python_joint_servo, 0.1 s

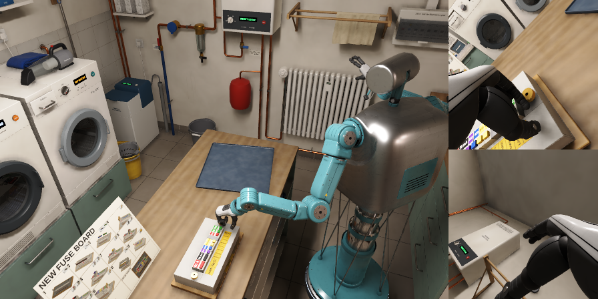R joints 38 61 -35 135 -29 -50 63, 525 -257 1296, 97 -11 -22, 25 32 92, 96, tips 15 -12 123, 21 106 124, 4 106 125. L joints -19 26 81 94 43 -79 -22, 113 714 937, -1 0 -100, -71 -71 1, 13, tips 15 -20 124, 17 -56 122, 5 -40 64. Torso joints 387. Base. Camera -767 1083 2014, 75 -32 -58, -41 -91 -3
right.servo_j([0.660, 1.071, -0.605, 2.363, -0.504, -0.867, 1.097])
right.gripper.move(0.096)
right.move_thumb(0.015, -0.012, 0.123)
right.move_index(0.021, 0.106, 0.124)
right.move_middle(0.004, 0.106, 0.125)
left.servo_j([-0.330, 0.454, 1.412, 1.639, 0.745, -1.378, -0.385])
left.gripper.move(0.013)
left.move_thumb(0.015, -0.020, 0.124)
left.move_index(0.017, -0.056, 0.122)
left.move_middle(0.005, -0.040, 0.064)
torso.move(0.387)
base.move(0.000, 0.000, 0.000)

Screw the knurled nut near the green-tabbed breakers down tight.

right.servo_j([0.670, 1.061, -0.613, 2.358, -0.501, -0.868, 1.087])
left.servo_j([-0.309, 0.448, 1.371, 1.666, 0.732, -1.377, -0.354])
left.gripper.move(0.022)
left.move_thumb(0.015, -0.019, 0.124)
left.move_index(0.015, -0.074, 0.126)
left.move_middle(0.005, -0.040, 0.063)
base.move(0.000, 0.000, -0.002)
